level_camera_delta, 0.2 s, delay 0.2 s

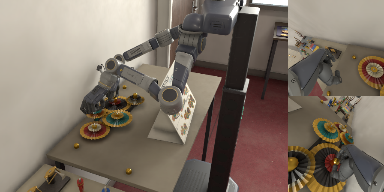R -174 888 1471, 0 100 0, -39 0 -92, 12, tips 17 28 105, 18 66 107, 7 44 72, -10 40 64, -21 39 57. L -228 732 1101, 1 100 0, 83 -1 56, 19, tips 16 -23 107, 17 -71 108, 6 -43 74, -10 -40 66, -21 -39 59. Base. Camera 1735, 0 50 86, 100 0 0

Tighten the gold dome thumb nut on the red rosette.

R500499501500541500488t501505499i500496499m500500495r500500495l501500497 L500500500t500500500i500499500m500499499r500500500l501500499 B500500500
